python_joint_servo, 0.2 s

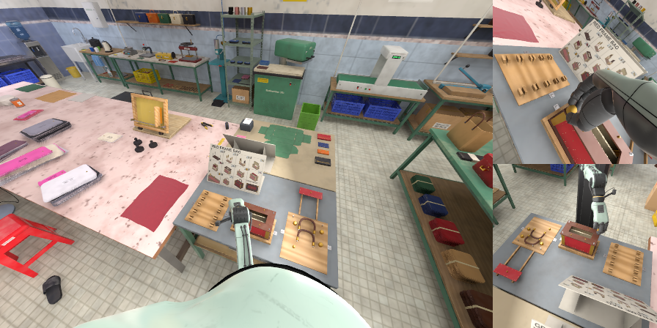R joints -30 -4 109 2 -68 -2, 475 260 157, 0 0 -100, 85 53 0, 16, tips 20 38 148, 31 74 150, 8 74 150, -13 51 68. Torso joints 837. Base. Head 23 46. Camera 104 32 1011, 64 27 -72, 39 -92 0
arm.servo_j([-0.528, -0.065, 1.898, 0.028, -1.187, -0.035])
arm.gripper.move(0.016)
arm.move_thumb(0.020, 0.038, 0.148)
arm.move_index(0.031, 0.074, 0.150)
arm.move_middle(0.008, 0.074, 0.150)
arm.move_ring(-0.013, 0.051, 0.068)
torso.move(0.837)
base.move(0.000, 0.000, 0.000)
head.move(0.401, 0.798)

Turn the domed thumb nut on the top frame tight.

arm.servo_j([-0.617, -0.066, 1.899, -0.187, -1.215, 0.296])
arm.gripper.move(0.001)
arm.move_thumb(0.021, 0.049, 0.145)
arm.move_index(0.030, 0.069, 0.148)
arm.move_middle(0.008, 0.066, 0.147)
